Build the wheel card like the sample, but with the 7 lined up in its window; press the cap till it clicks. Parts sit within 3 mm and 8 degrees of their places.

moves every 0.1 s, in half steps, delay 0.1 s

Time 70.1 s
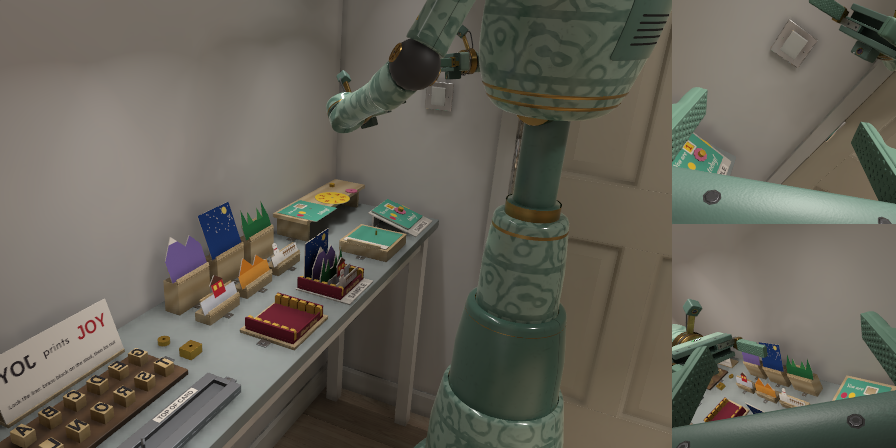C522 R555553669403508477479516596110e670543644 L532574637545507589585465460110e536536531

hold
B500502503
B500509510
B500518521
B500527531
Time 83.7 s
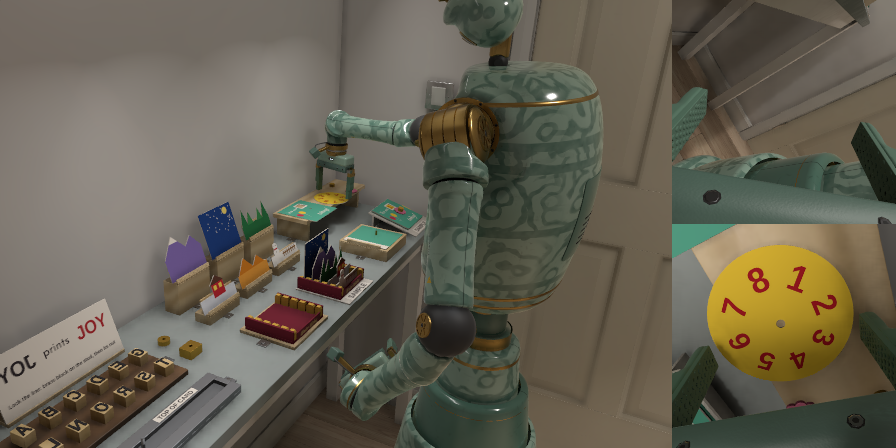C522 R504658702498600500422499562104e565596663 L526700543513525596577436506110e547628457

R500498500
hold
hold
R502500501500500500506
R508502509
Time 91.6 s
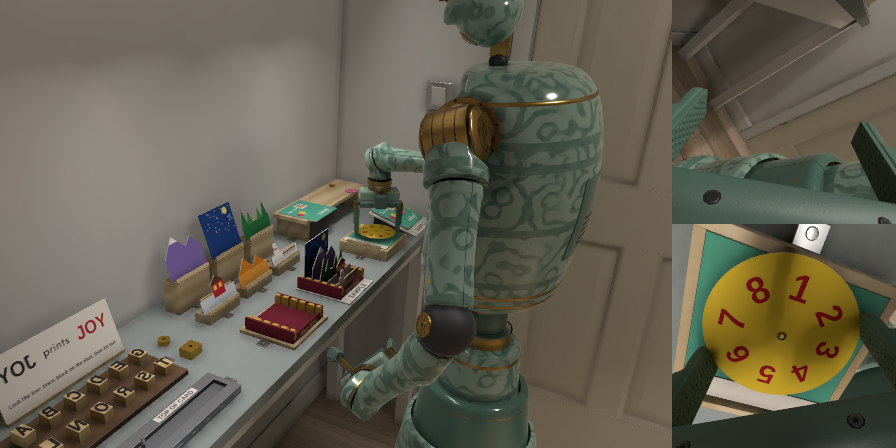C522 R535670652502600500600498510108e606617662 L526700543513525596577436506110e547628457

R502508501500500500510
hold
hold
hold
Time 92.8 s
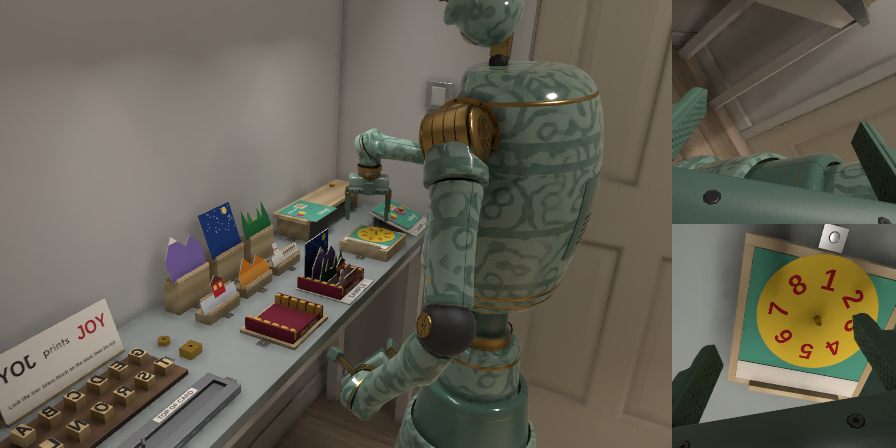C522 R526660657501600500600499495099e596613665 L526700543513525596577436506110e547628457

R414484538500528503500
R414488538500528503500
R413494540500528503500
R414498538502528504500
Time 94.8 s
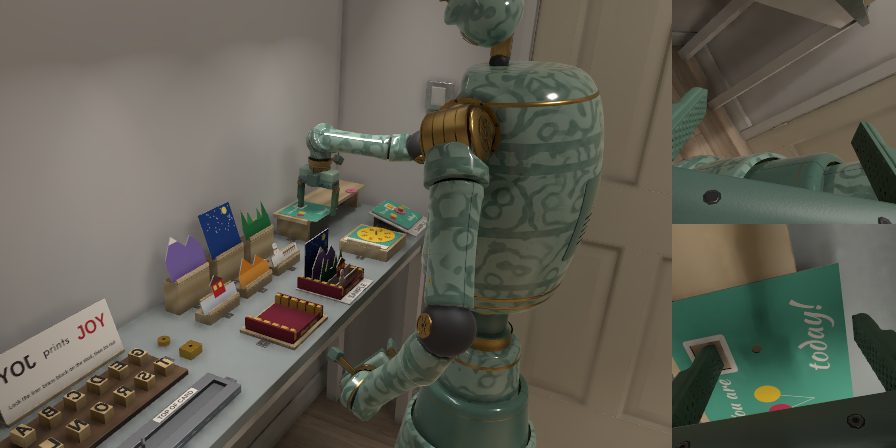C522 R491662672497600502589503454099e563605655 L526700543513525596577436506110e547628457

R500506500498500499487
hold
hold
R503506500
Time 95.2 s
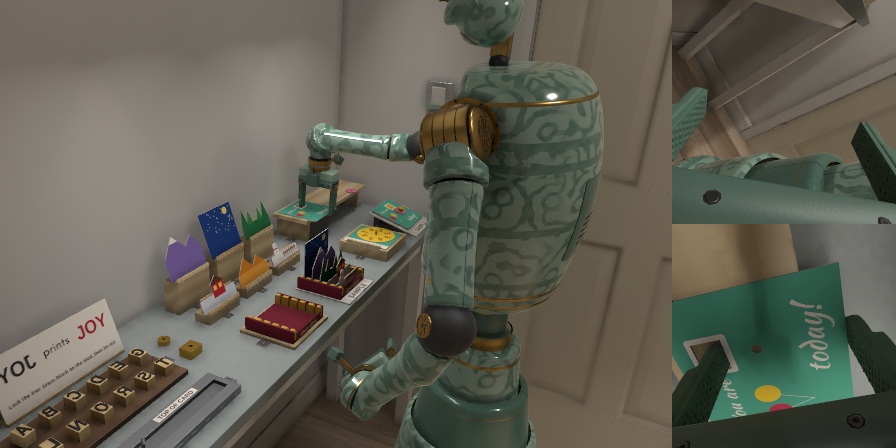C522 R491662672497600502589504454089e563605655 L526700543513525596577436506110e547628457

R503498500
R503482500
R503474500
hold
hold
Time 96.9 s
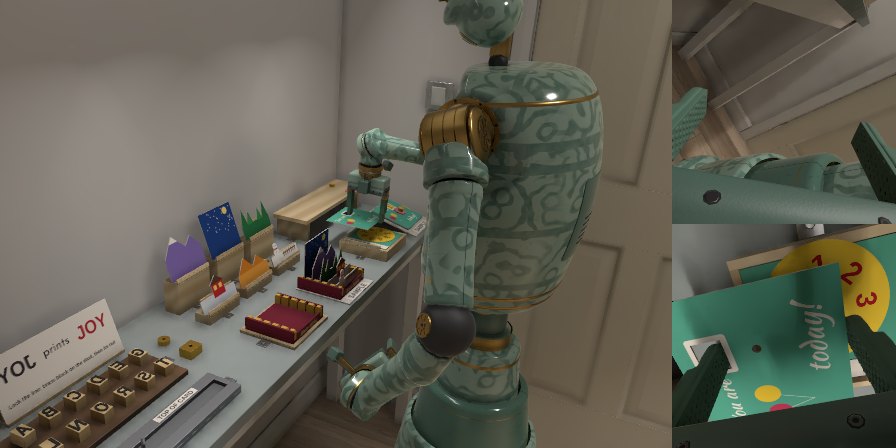C522 R529661656497600502589504455089e600614664 L526700543513525596577436506110e547628457

R558530476
R536526485
R519520492
R507512498
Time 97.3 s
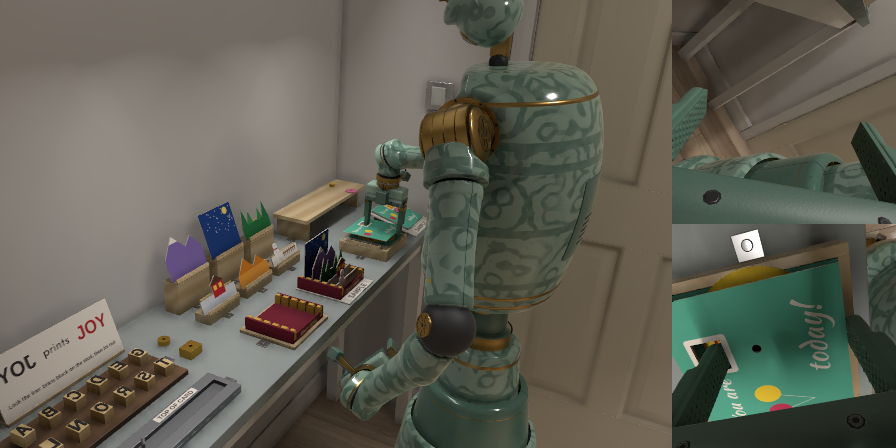C522 R540667652497600502589504454089e612615663 L526700543513525596577436506110e547628457

hold
hold
hold
R497500498
R497502498
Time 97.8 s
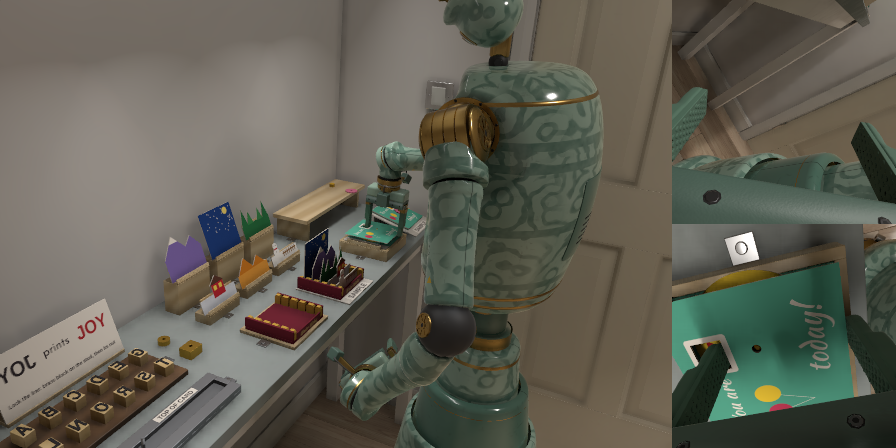C522 R540668652497600502589504454089e613615663 L526700543513525596577436506110e547628457

R497504498
R498506499
R500506500
hold
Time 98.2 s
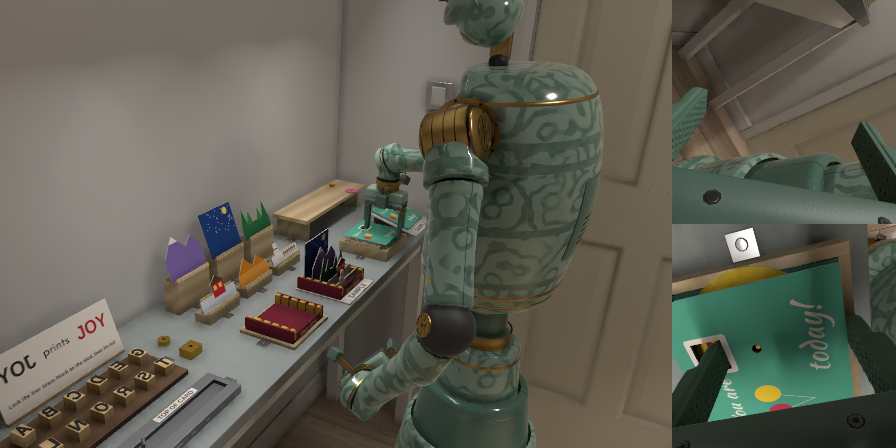C522 R539669651497600502589504455089e612616662 L526700543513525596577436506110e547628457

R500502500
hold
hold
hold
R503504500
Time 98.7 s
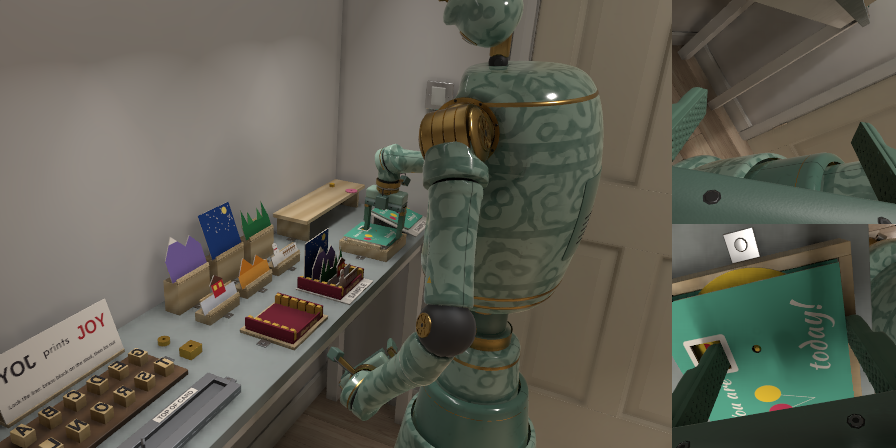C522 R539669651497600502589504454089e612616662 L526700543513525596577436506110e547628457

R503510500
R502510501
R500508500500500500510
R498504499500500500508
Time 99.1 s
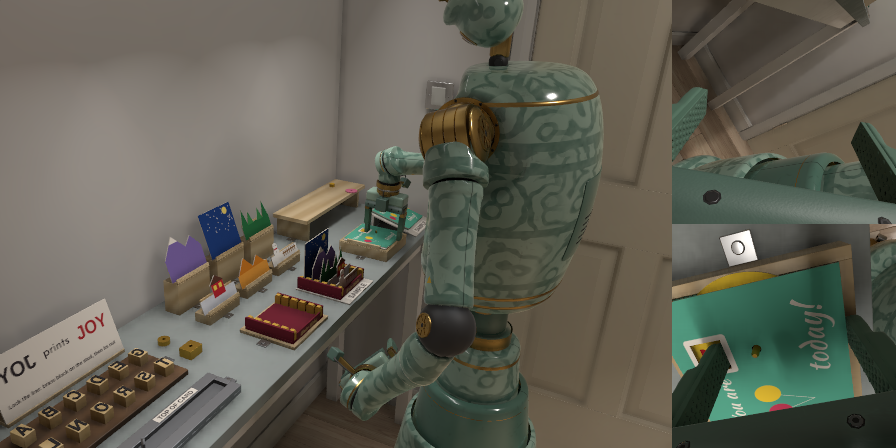C522 R540671652497600502589504454099e613616662 L526700543513525596577436506110e547628457

hold
hold
hold
hold
R500490500
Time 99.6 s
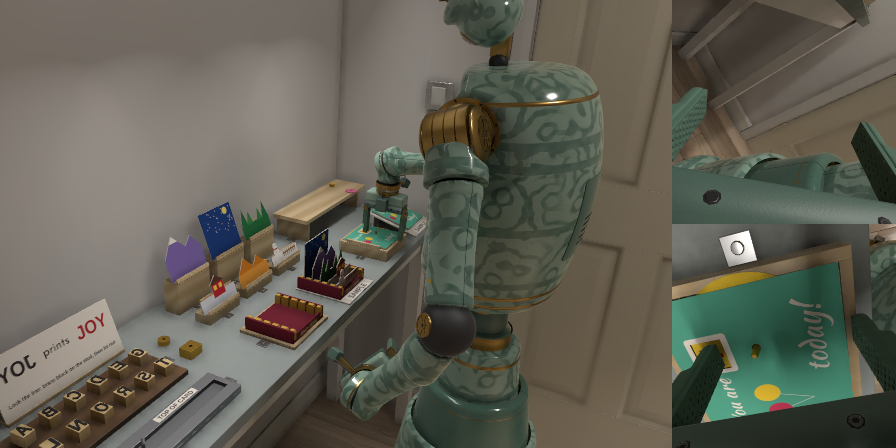C522 R540671652498600502589503455097e612617662 L526700543513525596577436506110e547628457

R498476503500498503500
R493458520505484504500
R487450540509468504460e498480519
R477454570512456507460
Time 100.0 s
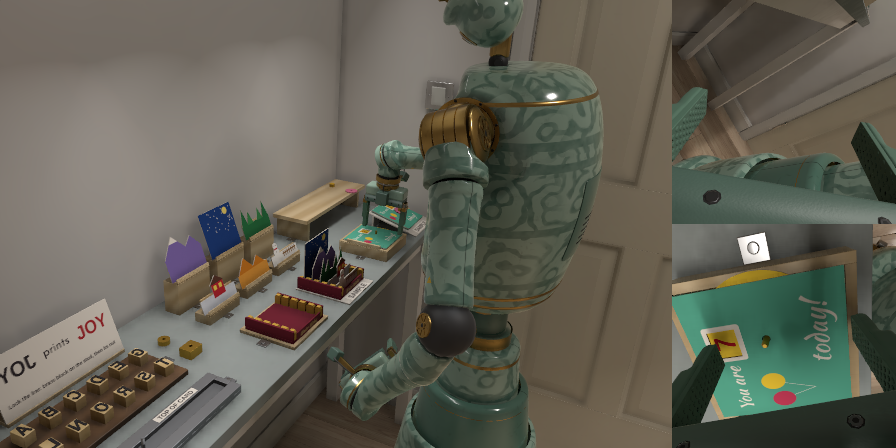C522 R539665654496600504592505461097e612614664 L526700543513525596577436506110e547628457

R472462591512450507464
R467470605514450505500
R467476605516452505500
R467480608516452505500
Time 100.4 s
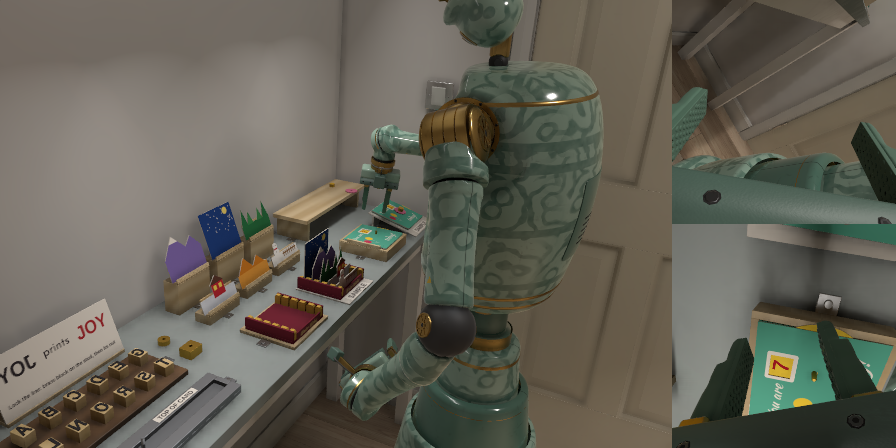C522 R533658673490599510599511496050e611610668 L526700543513525596577436506110e547628457

R467482608516454505500
R467488608518454503500
R465492606519454502500
R465494606520452500500
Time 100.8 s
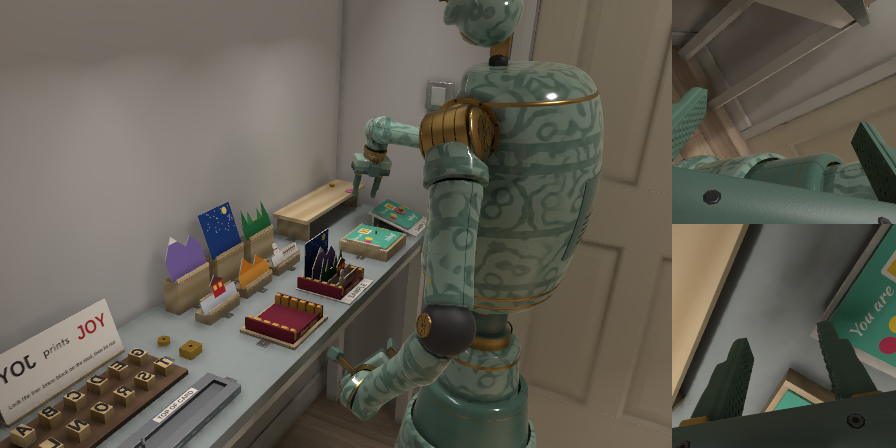C522 R526655695483597516595511530050e606607670 L526700543513525596577436506110e547628457

R466496602522452501500
R473500590522456501500
R478504573520460500500
R484508548516470499500
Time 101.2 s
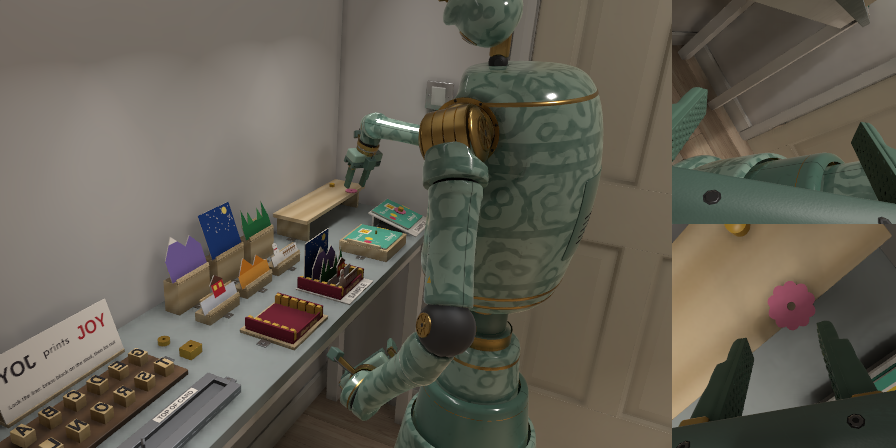C522 R520655715477595522580505560050e598604671 L526700543513525596577436506110e547628457

R489508524513478500500
R496506509
R499502502503496500500
hold
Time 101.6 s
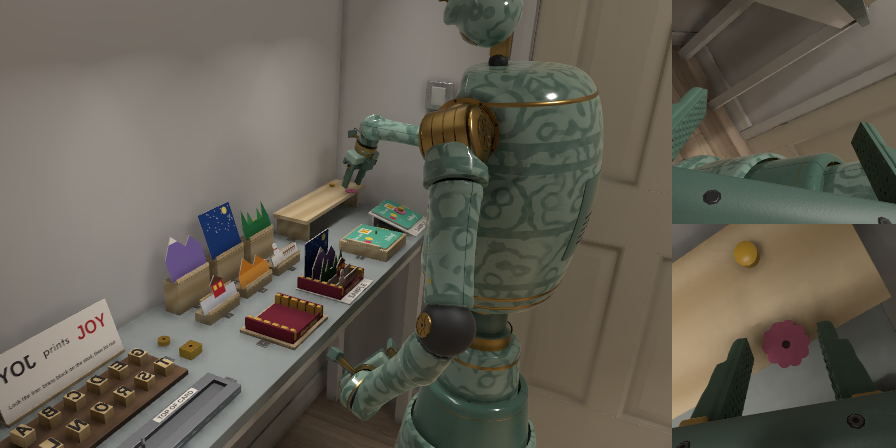C522 R518656720475593525571500570050e595603671 L526700543513525596577436506110e547628457

hold
R500510497
R500520497
R500524497
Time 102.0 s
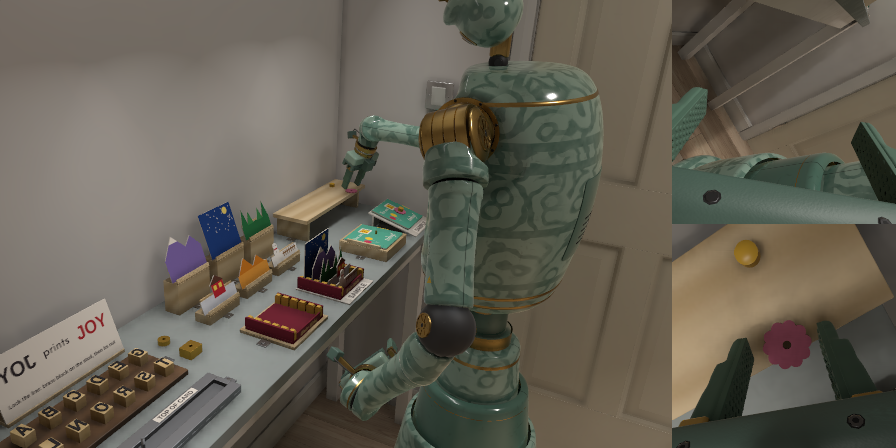C522 R518658720475593525571500570050e595604671 L526700543513525596577436506110e547628457

R500518500
R500510500
R502506501
hold
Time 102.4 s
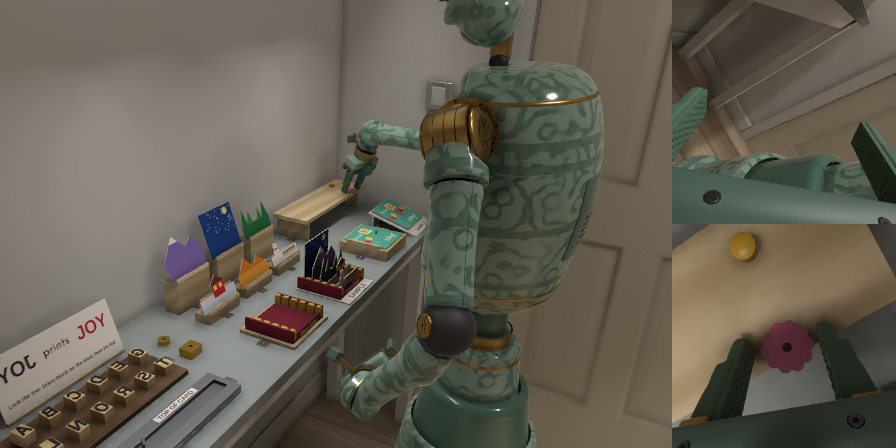C522 R517660720474593525571501570050e594605670 L526700543513525596577436506110e547628457

hold
hold
R502506501501500498484
hold
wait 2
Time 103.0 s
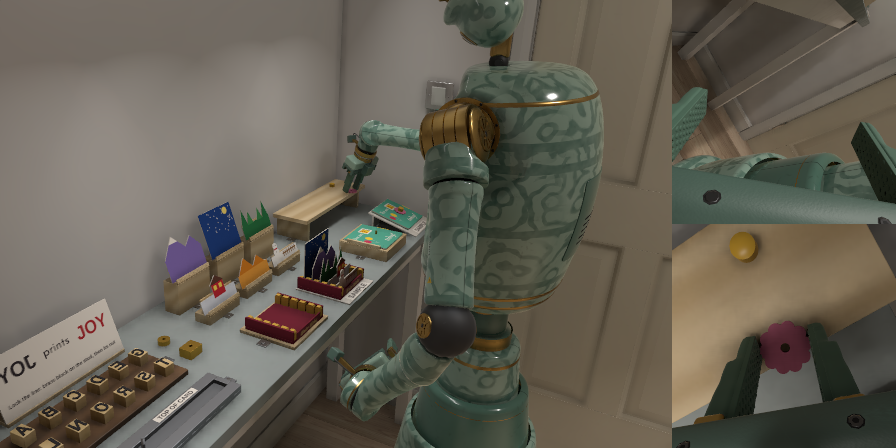C522 R517660720474593526571500570037e594605670 L526700543513525596577436506110e547628457

R502498501
R502482501
R500476500
R500482500
hold
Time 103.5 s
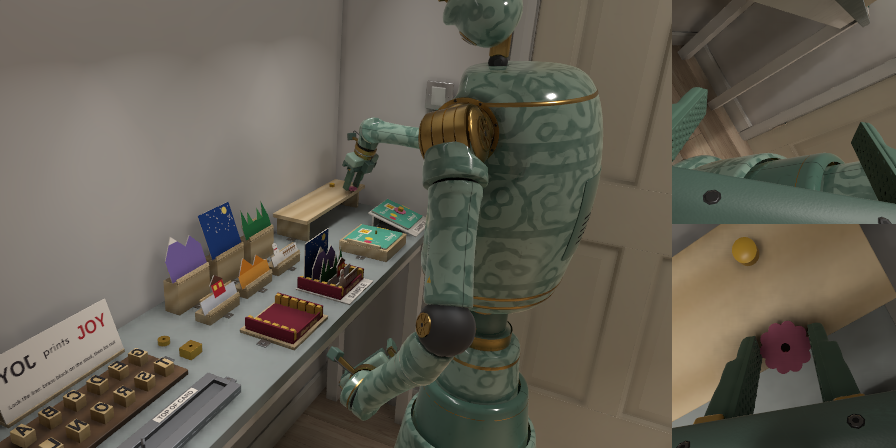C522 R518658720475593526571500570037e595604671 L526700543513525596577436506110e547628457

hold
hold
R506494479
R511490456
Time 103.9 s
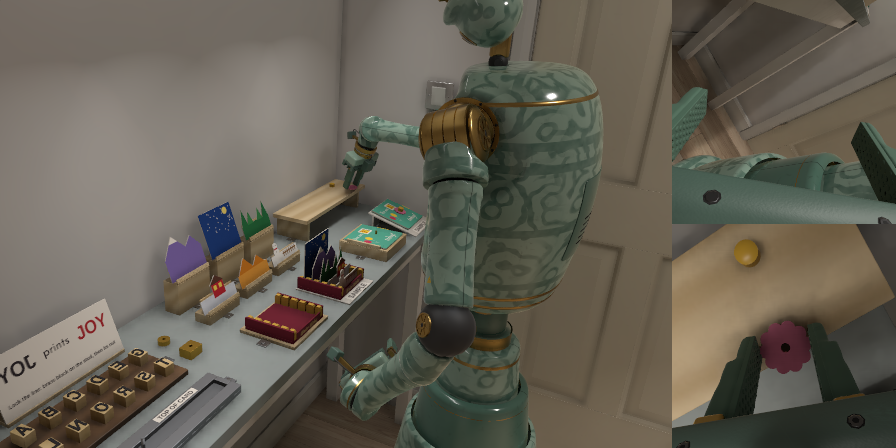C522 R518657719475593526571500570037e596604671 L526700543513525596577436506110e547628457

R519492427e548516496
R527496408
R527502398498498499500
R528506396
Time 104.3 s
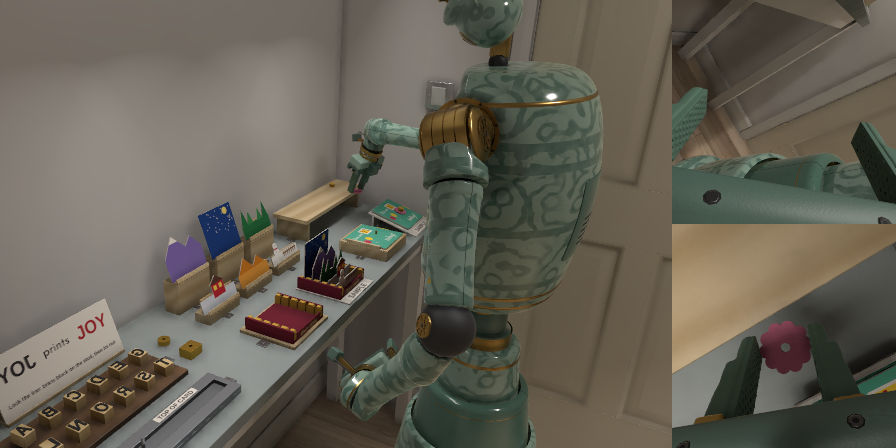C522 R522656704475593526571499570037e604606671 L526700543513525596577436506110e547628457

R528510396
R528512396
R528514396
R528516396e526522479
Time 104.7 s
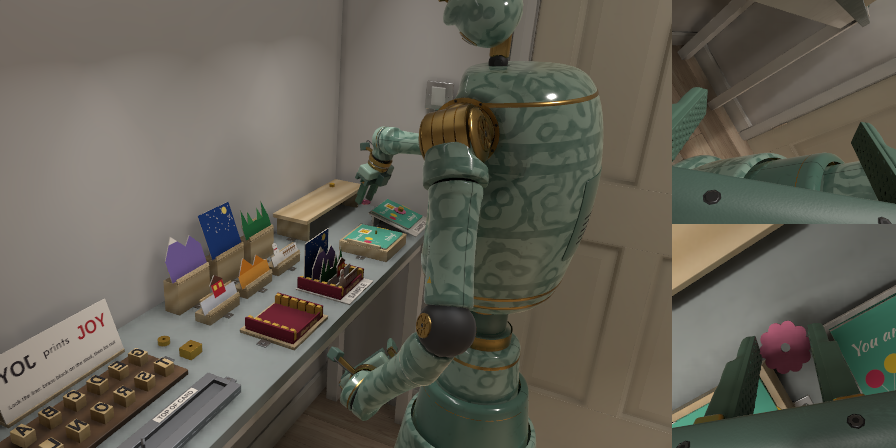C522 R527658683475593526571500571037e612608669 L526700543513525596577436506110e547628457

R525520399e519528474
R525522404500498500500e515530474
R521526416
R516526435
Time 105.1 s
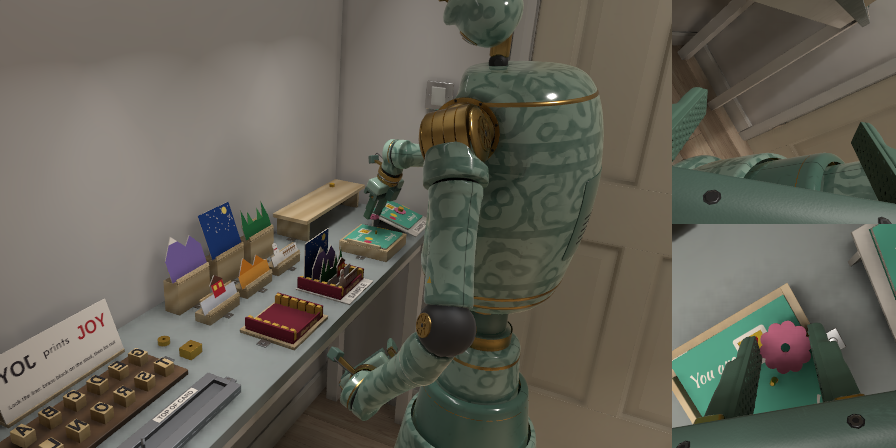C522 R533662662474593526570500572037e617613665 L526700543513525596577436506110e547628457

R510524460
R506520479
R503512492
hold
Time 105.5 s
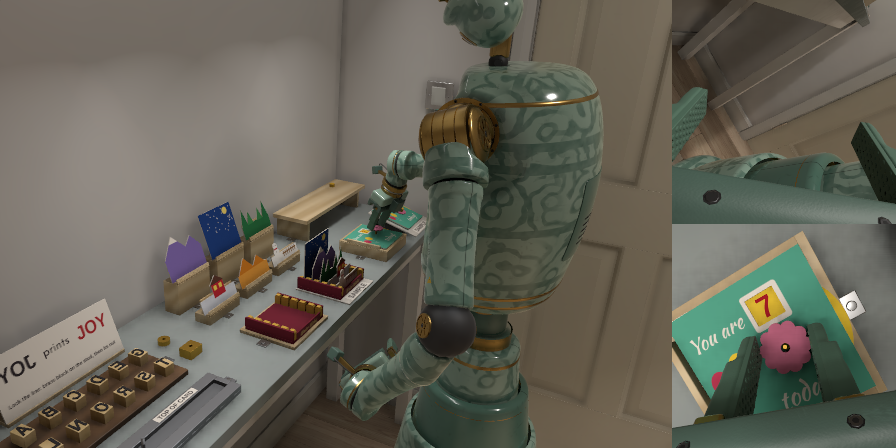C522 R534666655474593526570500572037e618617661 L526700543513525596577436506110e547628457

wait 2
R498502499
R498504499
R498508499
R500508500
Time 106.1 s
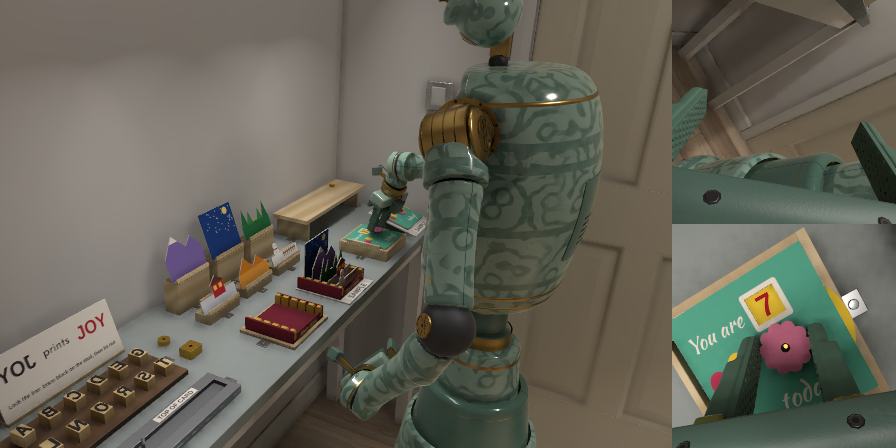C522 R534667655474593525570500572037e618617660 L526700543513525596577436506110e547628457

R501506498
hold
hold
hold
